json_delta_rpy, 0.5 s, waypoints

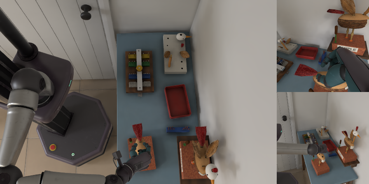R 530 -64 1033, -27 61 -75, 91 41 1, 11, tips 15 29 125, 15 66 125, 6 43 69, -10 41 62, -22 40 56. Base. Camera 569 -197 2178, -10 29 -95, 95 32 0

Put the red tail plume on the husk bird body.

{"arm": {"position": {"x": 1.1, "y": -2.3, "z": 6.9}, "rotation": {"roll": 0.1, "pitch": 0.1, "yaw": 0.1}, "grip": 0.10, "thumb": {"thumb_x": 16.6, "thumb_y": 8.1, "thumb_z": -1.9}, "index": {"index_x": -0.4, "index_y": 11.4, "index_z": 1.1}, "middle": {"middle_x": -0.4, "middle_y": 0.3, "middle_z": 11.0}, "ring": {"ring_x": 0.0, "ring_y": -1.7, "ring_z": 6.3}, "little": {"little_x": 0.0, "little_y": 0.0, "little_z": 2.0}}, "base": {"forward": 0.1, "left": 0.0, "turn_left": 0.0}}
